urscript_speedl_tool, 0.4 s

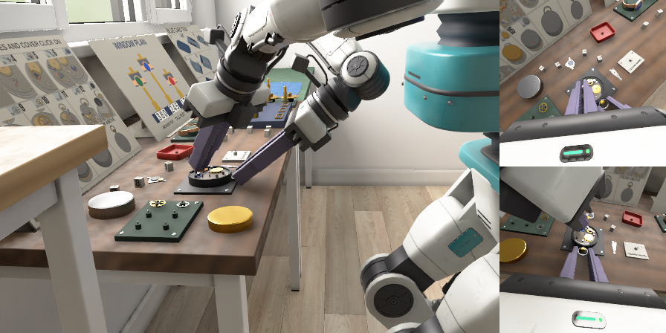R -26 253 749, -78 62 13, 16 0 99, 24. L -99 224 747, -43 79 43, 70 -1 71, 5. Base. Camera 272, -2 31 95, 100 6 0

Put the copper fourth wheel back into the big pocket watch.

speedl(in_tool([0.000, 0.000, 0.000, 0.00, 0.00, 0.00]), a=5) # right
rq_move(228) # right
speedl(in_tool([-0.005, 0.000, 0.004, 0.00, 0.00, 0.00]), a=5) # left
rq_move(241) # left
set_base([0.000, 0.000, 0.000])
